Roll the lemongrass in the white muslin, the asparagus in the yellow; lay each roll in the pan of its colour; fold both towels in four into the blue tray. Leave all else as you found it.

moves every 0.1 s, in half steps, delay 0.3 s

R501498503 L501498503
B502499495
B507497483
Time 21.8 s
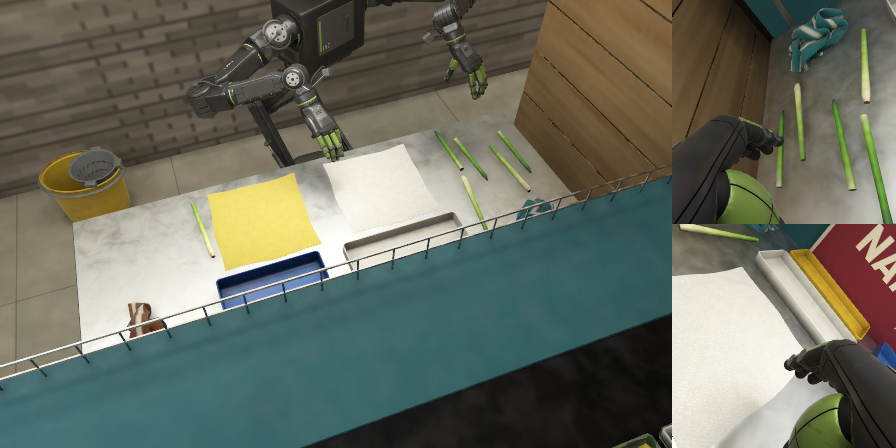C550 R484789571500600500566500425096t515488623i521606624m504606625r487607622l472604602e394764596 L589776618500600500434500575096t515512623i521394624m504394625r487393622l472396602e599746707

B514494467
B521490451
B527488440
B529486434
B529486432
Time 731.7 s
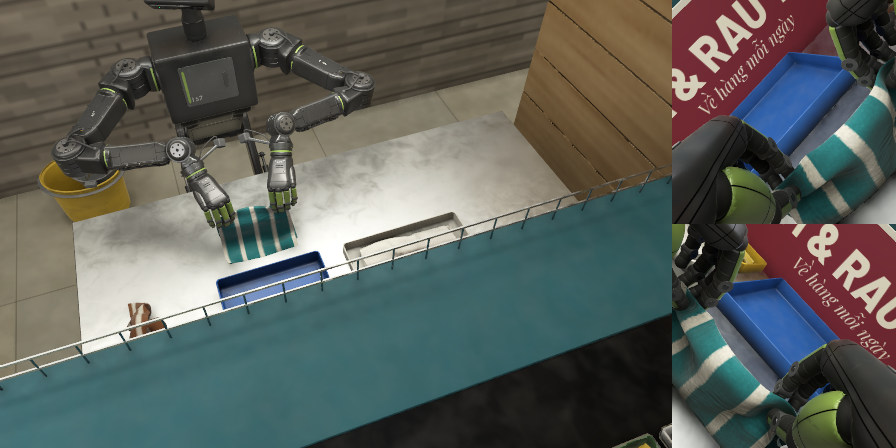C550 R414797506513598484561480423000t518542622i523557625m504556624r487552622l472554609e315760535 L449797518499598480502520598001t517458623i521441626m504442625r488447622l472447609e508763602

R510446467494500495500 L512448468491500500500
R511448470494500495500 L509446469491500500500
R511448470492500494500 L511448470491500500500
R509454469493500496500 L511452470491500500500
R509464471493500496500 L510464472493500501500
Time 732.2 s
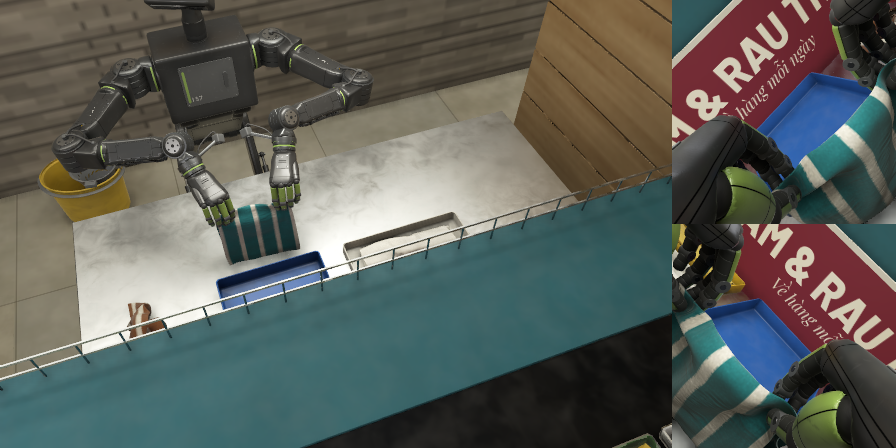C550 R418781495516596479560474425000t518542622i523557625m504556624r487552622l472554609e319753533 L453782507500597474502526596001t517458623i521441626m504442625r488447622l472447609e506757598

R508476477494500495500 L508478477493500501500
R506488485496500495500 L507490483494498499500
R504492488 L504492488496498500500
R501496494498500499500 L502496496497500501500
hold
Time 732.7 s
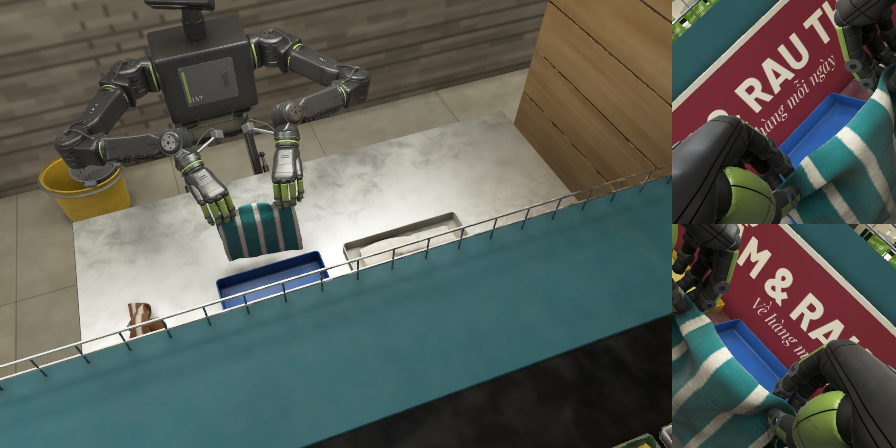C550 R420773488520595474559468426000t518543622i523557625m504556624r487552622l472554609e322751533 L455773500499595468502532595001t517458623i521441626m504442625r488447622l472447609e504754596

hold
hold
hold
hold
hold
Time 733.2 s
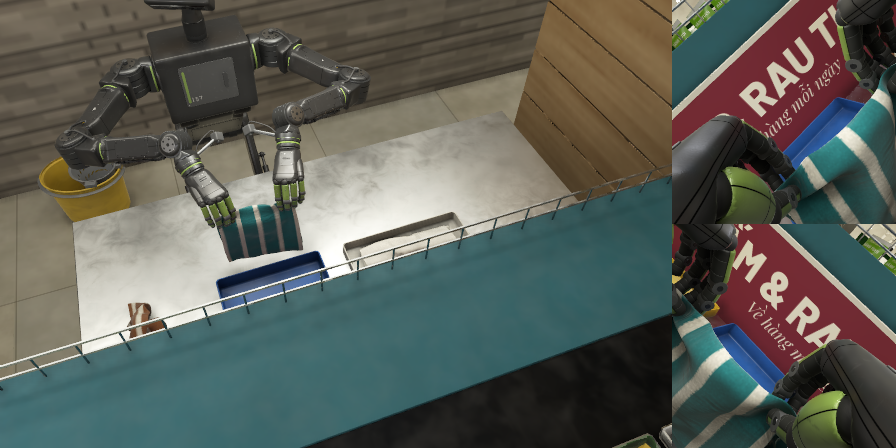C550 R421772486521594473559466427000t518543622i523557625m504556624r487552622l472554609e322751533 L456772498499594466502534594001t517458623i521441626m504442625r488447622l472447609e504755596

hold
hold
hold
hold
R497506510 L498506508
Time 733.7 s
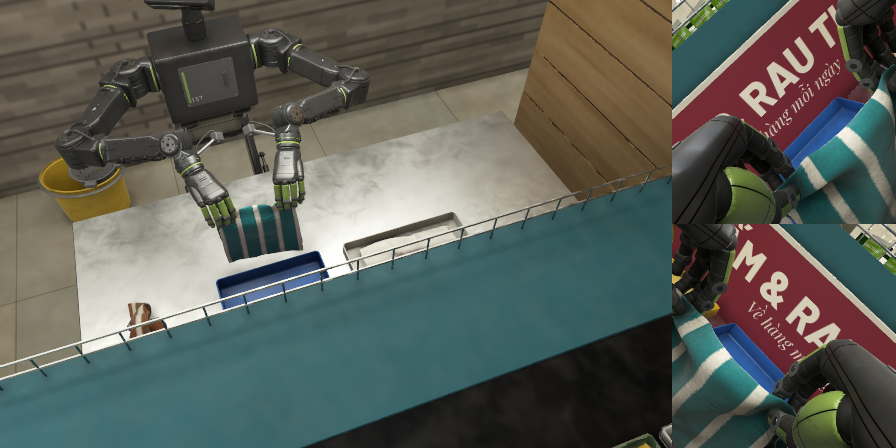C550 R421772486521594473559466427000t518543622i523557625m504556624r487552622l472554609e322751533 L456772498499594466502534594001t517458623i521441626m504442625r488447622l472447609e504755596

R494516515 L495516513
R493526521 L493524519
R491530527 L491528527
R488530536 L488530536503500499500
R484528544504500502500 L484528544
